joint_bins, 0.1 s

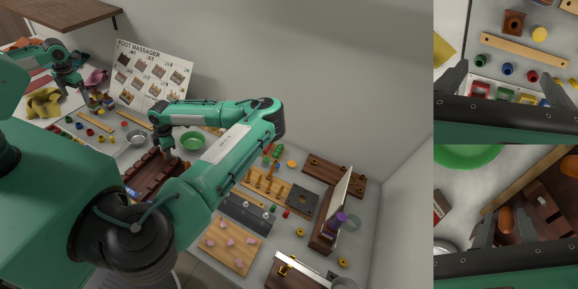R joints 93 17 -111 105 88 -69 126, 493 -3 37, -1 0 -100, -62 -78 0, 34. L joints 62 71 -59 104 82 -96 30, 534 457 128, 0 0 -100, 0 -100 0, 110. Torso joints 604. Base. Camera -32 -397 780, 65 23 -73, 39 -92 6

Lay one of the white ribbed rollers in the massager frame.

129 128 129 128 129 127 128 79 128 128 128 128 128 128 128 255 128 128 128 128
